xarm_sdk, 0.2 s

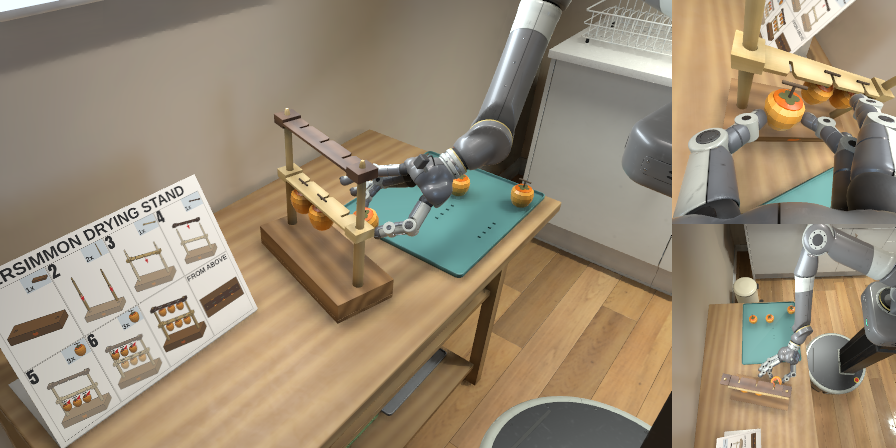R 532 306 957, 37 76 -54, 92 -21 33, 44, tips 0 -34 175, 30 94 177, 0 33 178, -30 94 176. Camera -125 995 1622, 61 -54 -58, -66 -75 1
arm.set_servo_cartesian([531.9, 306.0, 957.2, 148.3, -51.0, 102.6])
arm.set_gripper_position(248)
arm.move_thumb(0.0, -34.3, 175.3)
arm.move_index(30.3, 94.2, 176.6)
arm.move_middle(0.0, 33.4, 177.7)
arm.move_ring(-30.3, 94.1, 175.9)

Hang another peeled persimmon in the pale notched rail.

arm.set_servo_cartesian([533.5, 311.8, 957.2, 148.2, -51.0, 102.5])
arm.set_gripper_position(164)
arm.move_thumb(0.0, -27.2, 173.6)
arm.move_index(30.3, 94.8, 176.2)
arm.move_middle(0.0, 23.4, 175.2)
arm.move_ring(-30.3, 94.2, 175.8)
